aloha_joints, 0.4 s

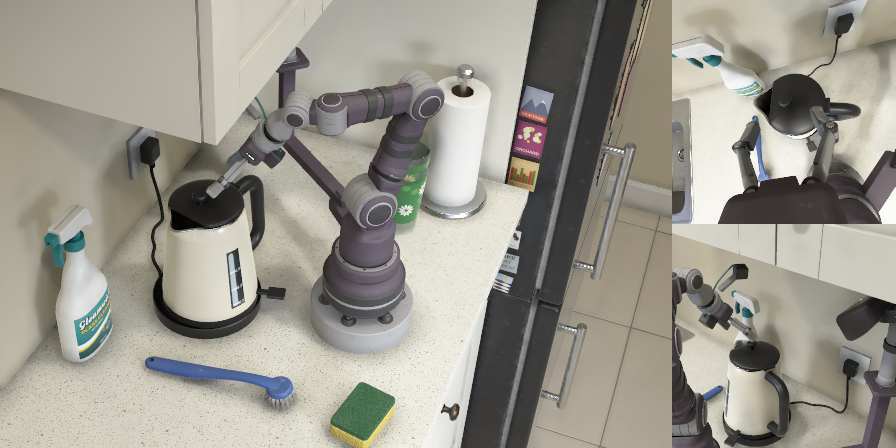R joints 1 -26 7 121 40 51 9, 202 -89 293, 45 -41 -79, -68 -74 0, 65. Camera 621 1164 1341, -33 -68 -65, -91 40 4
[0.020, -0.461, 0.114, 2.111, 0.704, 0.891, 0.152, 0.71]

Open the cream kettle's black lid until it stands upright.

[0.010, -0.444, 0.082, 2.137, 0.670, 0.848, 0.174, 0.46]
